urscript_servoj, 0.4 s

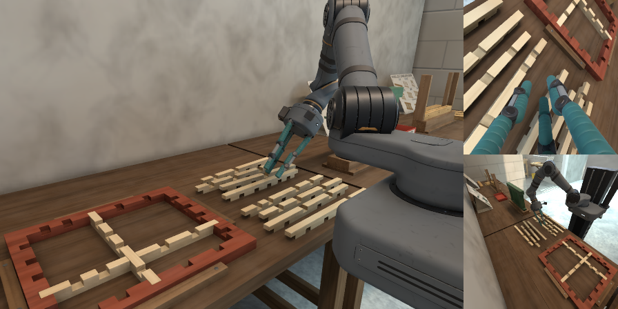R joints 4 44 41 108 -124 -80 138, 480 -80 90, 6 68 -73, 7 73 68, 31. Torso joints 712. Base. Camera -52 563 397, 70 -64 -31, -67 -74 1
servoj([0.0670, 0.7668, 0.7077, 1.8797, -2.1716, -1.4017, 2.4099])
rq_move(193)
set_torso([0.712])
set_base([0.000, 0.000, 0.0000])

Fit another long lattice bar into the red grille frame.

servoj([0.1341, 0.7444, 0.7861, 1.8083, -2.2746, -1.4329, 2.3396])
